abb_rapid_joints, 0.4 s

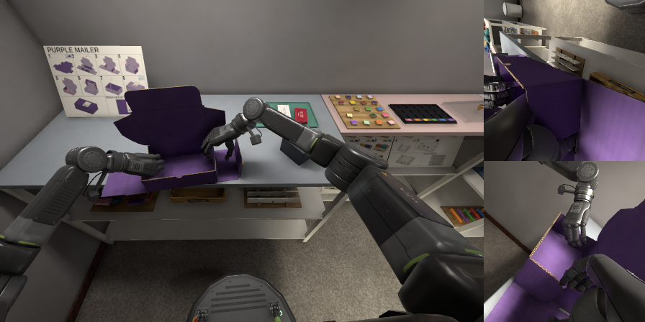R joints 71 13 -69 59 103 -64 -62, 546 41 835, -1 17 -98, -6 98 17, 48, tips 15 15 125, 21 78 125, 4 80 126, -13 79 122, -27 80 110. L joints 31 46 -25 93 75 -63 -106, 544 284 799, 70 5 -71, 20 94 27, 0, tips 17 -43 123, 16 -56 126, 4 -50 123, -12 -51 120, -27 -50 109. Torso joints 257. Base. Head -5 47. Camera 105 -7 1341, 63 -6 -77, -8 -100 1
T_ROB_R: MoveAbsJ [70.9,13.4,-69.0,59.0,103.0,-63.9,-61.6], vmax, fine, tool0;
T_ROB_R: g_MoveTo 48.3;
T_ROB_R: Set_thumb [15.1,15.4,124.6];
T_ROB_R: Set_index [20.9,77.7,125.3];
T_ROB_R: Set_middle [4.2,79.8,126.1];
T_ROB_R: Set_ring [-12.6,78.8,121.6];
T_ROB_R: Set_little [-27.5,80.3,109.6];
T_ROB_L: MoveAbsJ [31.1,46.5,-25.3,93.4,74.8,-62.7,-105.5], vmax, fine, tool0;
T_ROB_L: g_MoveTo 0.0;
T_ROB_L: Set_thumb [17.1,-43.0,122.8];
T_ROB_L: Set_index [16.0,-55.7,125.8];
T_ROB_L: Set_middle [3.6,-50.3,122.8];
T_ROB_L: Set_ring [-11.6,-50.9,120.2];
T_ROB_L: Set_little [-27.1,-50.1,108.9];
Set_torso [257.1];
Set_base [0.0,0.0,0.0];
Set_head [-4.7,46.6];

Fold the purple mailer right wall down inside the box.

T_ROB_R: MoveAbsJ [73.2,15.0,-68.5,61.5,102.6,-66.2,-58.2], vmax, fine, tool0;
T_ROB_R: g_MoveTo 56.1;
T_ROB_R: Set_thumb [15.1,10.4,124.6];
T_ROB_R: Set_index [20.9,82.8,125.3];
T_ROB_R: Set_middle [4.1,84.1,124.6];
T_ROB_R: Set_ring [-12.6,85.0,121.7];
T_ROB_R: Set_little [-27.5,86.1,109.5];
T_ROB_L: MoveAbsJ [30.0,46.1,-25.4,92.5,75.0,-61.7,-107.5], vmax, fine, tool0;
T_ROB_L: Set_thumb [18.7,-68.5,109.8];
T_ROB_L: Set_index [19.5,-37.6,118.7];
T_ROB_L: Set_middle [4.4,-46.1,121.1];
T_ROB_L: Set_ring [-11.7,-51.5,120.2];
T_ROB_L: Set_little [-27.4,-50.7,108.5];
